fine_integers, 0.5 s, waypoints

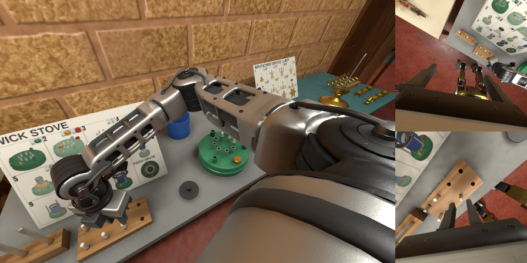R 360 -17 94, 0 0 -100, -76 -65 0, 26. L 393 209 456, 0 1 -100, 0 -100 -1, 110. Base. Head -46 41. Camera 99 -60 541, 52 -54 -66, -72 -70 0
36001,-1720,9367,28522,-13091,14,2556,39340,20891,45576,-31362,-18,-66,11000,0,0,0,-8003,7194

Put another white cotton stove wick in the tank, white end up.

36076,-1663,4843,28556,-13082,17,2556,39335,20876,45598,-31367,-20,-66,11000,-8,2,0,-7991,7193
